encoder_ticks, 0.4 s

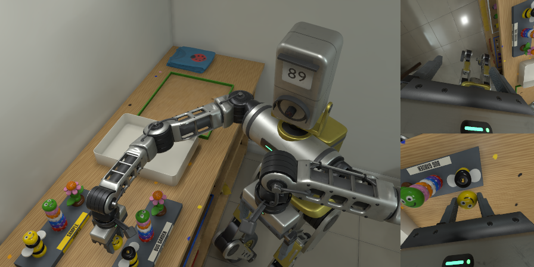R joints 86 15 -76 48 -102 96 -90, 596 -144 146, 0 0 -100, 85 53 0, 44. L joints 153 39 -120 100 137 -98 51, 359 186 400, 0 0 -100, 0 -100 0, 110. Torso joints 351. Base. Camera 707 410 1069, -44 -58 -69, -80 61 1
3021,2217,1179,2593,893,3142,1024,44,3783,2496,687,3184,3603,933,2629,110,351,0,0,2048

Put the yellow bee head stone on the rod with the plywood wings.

3010,2222,1178,2656,894,3145,1081,36,3783,2496,687,3184,3603,933,2629,110,351,0,0,2048
